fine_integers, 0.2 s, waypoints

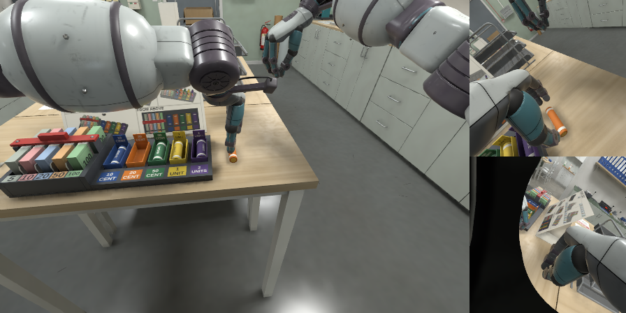R 928 -234 172, -1 0 -100, 0 100 0, 0, tips 21 52 153, 30 67 155, 6 67 154. L 734 -62 64, 1 1 -100, -97 23 -1, 71, tips 21 -12 153, 30 -103 155, 5 -104 155. Base. Head -7 39. Camera 267 -11 369, 78 -9 -62, -12 -99 0
92779,-23364,17201,48,-31342,-62,0,2078,5208,15262,3017,6700,15472,587,6660,15404,73374,-6234,6436,-19372,24552,-40,7108,2132,-1217,15306,2993,-10315,15459,550,-10416,15465,0,0,0,-1201,6730

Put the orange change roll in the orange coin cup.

92758,-23338,17287,48,-31346,-54,55,2184,5409,15212,2999,6518,15414,599,6614,15359,72767,-6118,6816,-15240,27412,-156,5172,2134,-2270,15307,2994,-9221,15459,550,-9316,15465,-2,1,0,-1205,6729
